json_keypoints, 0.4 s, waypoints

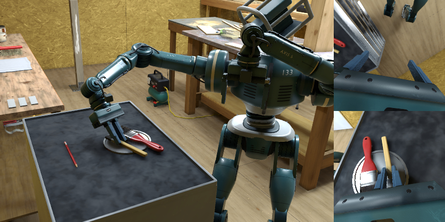R 484 -464 25, 26 62 -74, 92 -38 1, 15. L 410 -72 195, 0 0 -100, 0 100 0, 110. Camera 1396 -26 584, -88 -26 -41, -30 95 2
{"right": {"points": [452.4, -537.7, 114.5, 467.5, -457.1, 25.2, 499.8, -470.3, 25.5]}, "left": {"points": [409.9, -72.3, 315.1, 409.8, -7.4, 195.1, 410.0, -137.4, 195.2]}}

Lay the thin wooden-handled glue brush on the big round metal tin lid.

{"right": {"points": [452.7, -537.9, 114.2, 462.0, -454.9, 24.9, 505.8, -472.9, 25.3]}, "left": {"points": [410.0, -72.5, 315.1, 410.0, -7.5, 195.1, 410.1, -137.5, 195.1]}}
